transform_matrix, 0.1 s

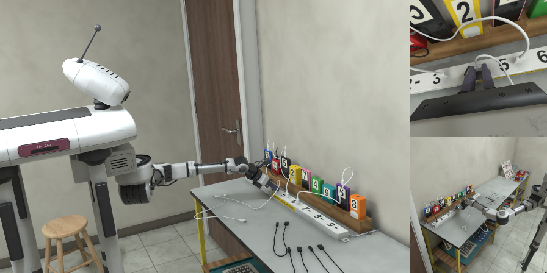R 929 248 51, 74 1 -67, 1 -100 0, 16. Base. Camera 29 -1390 822, 32 91 -26, 93 -35 -10
matrix: 0.667 0.006 0.745 0.929 0.002 -1.000 0.007 0.248 0.745 -0.003 -0.667 0.051; gripper: 0.016
base: 0.000 0.000 0.000

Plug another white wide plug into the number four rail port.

matrix: 0.667 0.006 0.745 0.929 0.002 -1.000 0.006 0.248 0.745 -0.002 -0.667 0.052; gripper: 0.030
